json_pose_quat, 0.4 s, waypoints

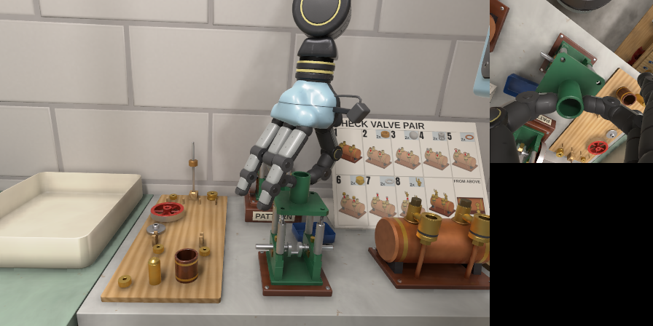R 432 368 192, -3 3 -100, -78 62 4, 26, tips 0 -28 157, 30 98 175, 0 22 160, -30 99 175. Base. Camera -63 310 376, 91 29 -29, 32 -95 4
{"arm": {"position": [0.432, 0.368, 0.192], "rotation": [0.006, 0.434, -0.901, -0.019], "gripper": 0.026, "thumb": [0.000, -0.028, 0.157], "index": [0.030, 0.098, 0.175], "middle": [0.000, 0.022, 0.160], "ring": [-0.030, 0.099, 0.175]}, "base": [0.000, 0.000, 0.000]}

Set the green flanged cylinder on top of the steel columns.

{"arm": {"position": [0.432, 0.368, 0.188], "rotation": [0.005, 0.434, -0.901, -0.019], "gripper": 0.012, "thumb": [0.000, -0.011, 0.149], "middle": [0.000, -0.005, 0.144]}}
